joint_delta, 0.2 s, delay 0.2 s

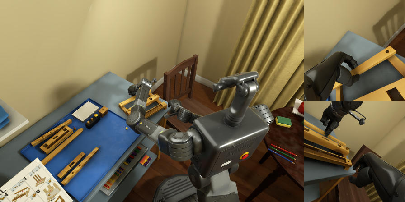R joints 26 8 -58 109 -32 -89 63, 466 -13 52, 42 -7 -91, 89 -16 42, 13, tips 15 28 124, 15 66 125, 6 44 75, -10 40 66, -21 39 60. L joints 63 15 -58 59 24 -72 55, 669 158 42, -1 3 -100, -96 -29 0, 18, tips 15 -29 124, 25 -62 125, 7 -62 125, -10 -43 56, -22 -42 51. Torso joints 299. Base. Camera -346 583 1137, 61 -34 -72, -42 -91 7

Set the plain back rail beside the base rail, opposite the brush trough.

R500500500500500500500501t500500500i499500500m500500500l500500500 L498503501504500500501485t504470488i497514495m498514494r500500500l500500500 B500500500
